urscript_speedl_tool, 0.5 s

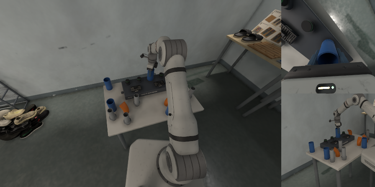R 90 627 717, 0 100 0, 36 0 93, 55. Base. Camera 753, 0 79 62, 100 0 0

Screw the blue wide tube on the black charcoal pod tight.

speedl(in_tool([0.000, -0.001, 0.001, 0.01, 0.02, 2.03]), a=5)
rq_move(136)
set_base([0.000, 0.000, 0.000])
